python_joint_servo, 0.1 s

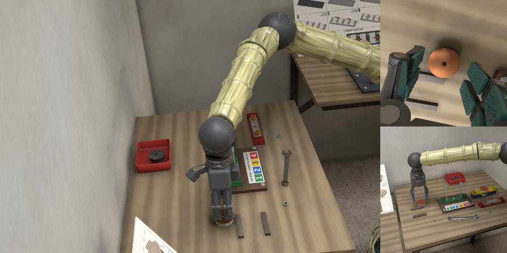R joints 118 14 65 77 -59 -80 70, 839 51 61, 0 0 -100, -29 -96 0, 64. Torso joints 431. Camera 1057 947 951, -14 -82 -56, -96 24 -11
arm.servo_j([2.053, 0.245, 1.129, 1.336, -1.038, -1.400, 1.230])
arm.gripper.move(0.064)
torso.move(0.431)

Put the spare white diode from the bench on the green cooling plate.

arm.servo_j([2.051, 0.248, 1.126, 1.341, -1.039, -1.394, 1.230])
